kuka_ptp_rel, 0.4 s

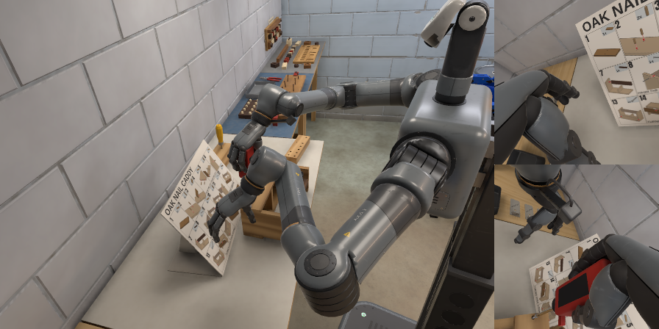R joints 67 29 -55 104 66 -64 13, 528 151 313, 4 9 -99, 36 93 10, 33, tips 0 18 121, 25 63 123, 6 72 124, -14 68 122. L joints 20 79 -34 137 37 -98 106, 482 320 231, 0 0 -100, -65 -76 0, 96, tips 16 10 123, 29 -102 125, 6 -104 124, -18 -104 121. Torso joints 774. Base. Camera 53 839 892, 47 -68 -57, -85 -52 -8

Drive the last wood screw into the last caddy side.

R: GRIP(17.4)
L: GRIP(95.9)
